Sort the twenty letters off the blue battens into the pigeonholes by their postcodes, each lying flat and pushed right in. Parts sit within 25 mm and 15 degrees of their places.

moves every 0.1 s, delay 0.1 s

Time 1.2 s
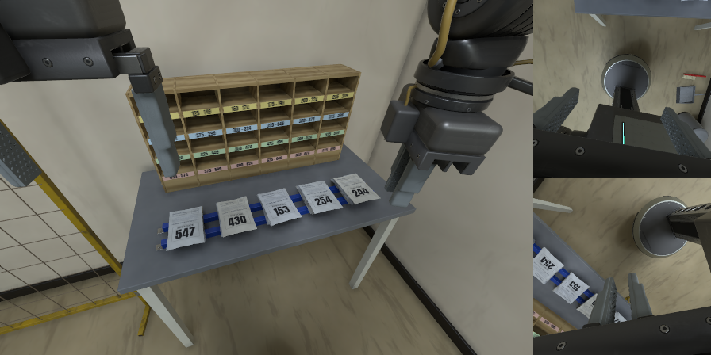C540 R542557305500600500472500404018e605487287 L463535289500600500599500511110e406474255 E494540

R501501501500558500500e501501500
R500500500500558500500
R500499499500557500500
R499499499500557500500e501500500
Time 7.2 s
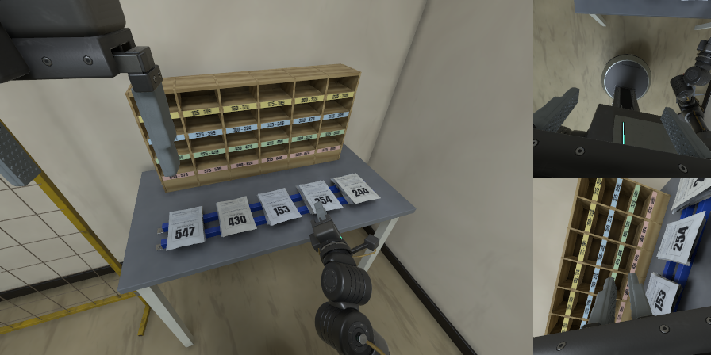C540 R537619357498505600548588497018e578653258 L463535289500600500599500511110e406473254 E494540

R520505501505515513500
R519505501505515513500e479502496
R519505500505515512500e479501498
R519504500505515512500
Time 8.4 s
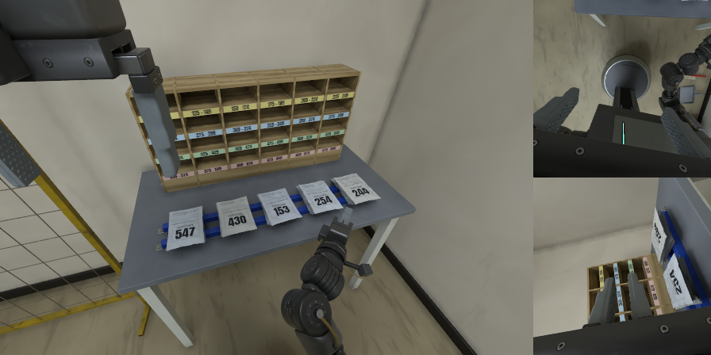C540 R557625358551500586500600500018e549653252 L463535289500600500599500511110e405473255 E494540

hold
B500500501
B500500505
B500500513
B500500521
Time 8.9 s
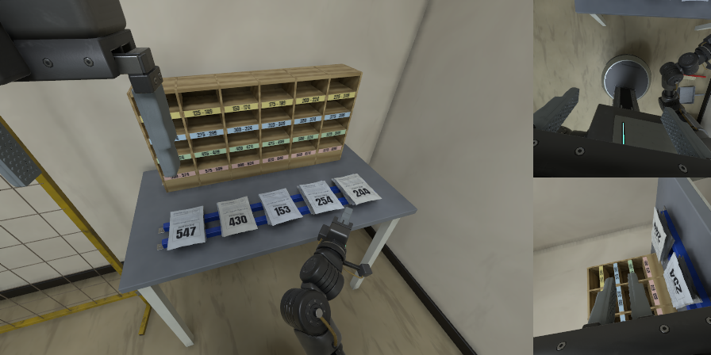C540 R557625358551500586500600500018e549653252 L463535289500600500599500511110e406473255 E494540

B500500528
R499500500 B500500535
R499500500 B500500541
R499500500 B500500547
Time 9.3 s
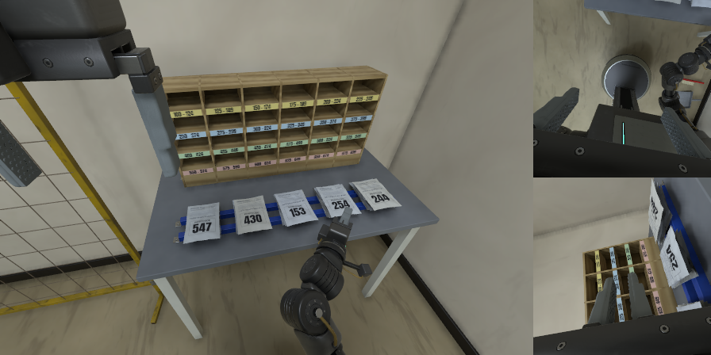C540 R557625358551500586500600500018e549653251 L463535289500600500599500511110e406473256 E494540

L499500499 B500500553
L499500499 B500500559
B500500564
R499500500 B500500568
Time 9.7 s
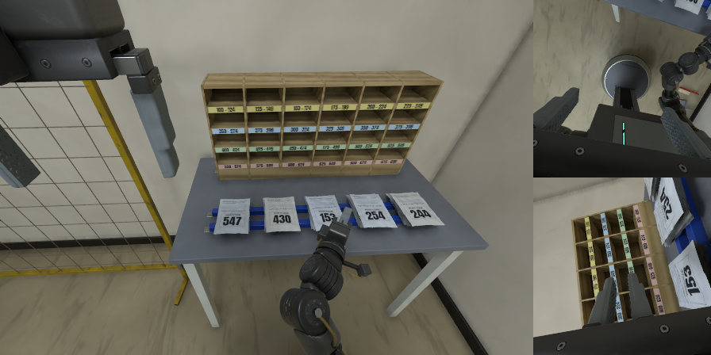C540 R557625358551500586500600500018e549653251 L462535289500600500599500511110e406473257 E494540

B500500572
B500500576
B500500579
B500500580
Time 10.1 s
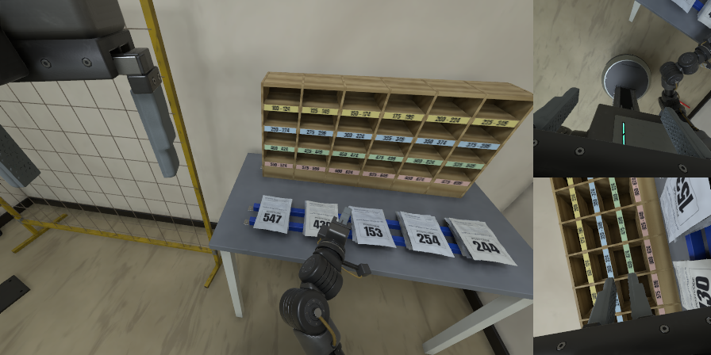C540 R557625358551500586500600500018e549653250 L462535289500600500599500511110e406473257 E494540

B500500581
B500500583
B500500583
B500500584
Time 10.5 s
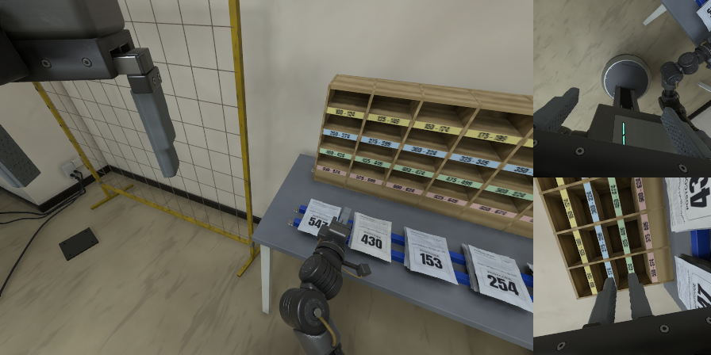C540 R557625358551500586500600500018e549653250 L462535289500600500599500511110e407473258 E494540

B500500581
B500500578
B500500577
B500500573
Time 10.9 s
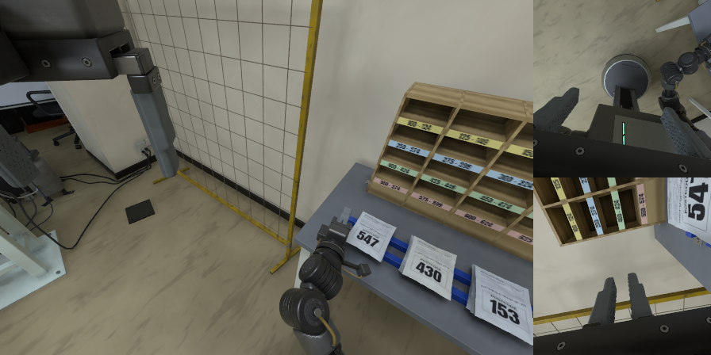C540 R557625358551500586500600500018e549653251 L462535289500600500599500511110e406473257 E494540

B500500569
B500500566
B500500561
B500500555
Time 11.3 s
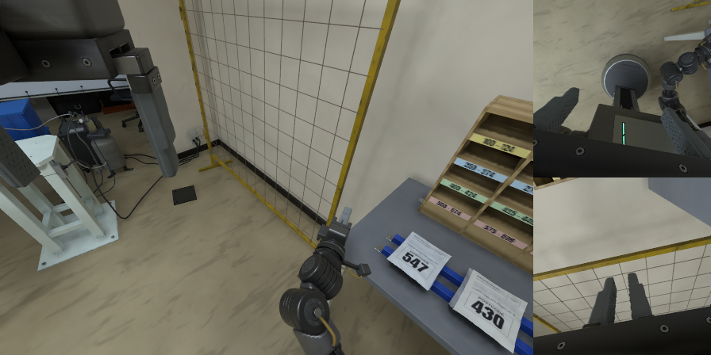C540 R557625358551500586500600500018e549653251 L462535289500600500599500511110e406473257 E494540

B500500548
B500500542
R501500499 B500500537
B500500530
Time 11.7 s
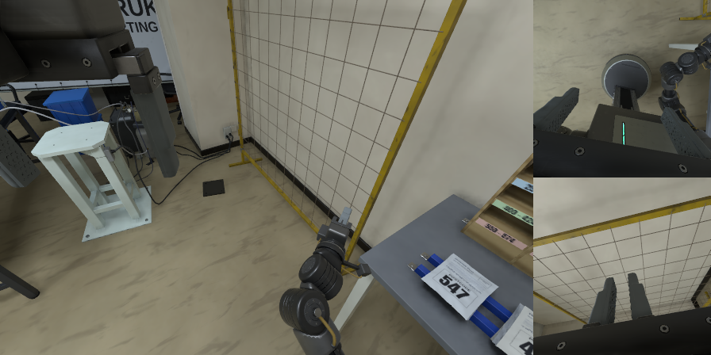C540 R557625358551500586500600500018e549653251 L462535289500600500599500511110e406473256 E494540

B500500522
R501500500 L501500500 B500500515
R502500500 B500500507
B495500502
